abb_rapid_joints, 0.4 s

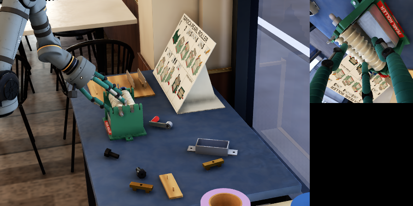R joints 36 -87 28 136 -122 42 57, 559 109 113, 70 -1 -72, -72 0 -70, 66. Torso joints 724. Base. Camera 317 -1519 880, 21 88 -43, 97 -24 -4
MoveAbsJ [36.5,-87.5,28.1,135.8,-122.4,42.0,56.6], vmax, fine, tool0;
g_MoveTo 66.5;
Set_torso [723.7];
Set_base [0.0,0.0,0.0];

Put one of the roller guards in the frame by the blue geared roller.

MoveAbsJ [38.2,-91.2,22.7,135.9,-113.8,39.1,50.3], vmax, fine, tool0;
g_MoveTo 57.5;
Set_base [0.0,-0.2,0.0];
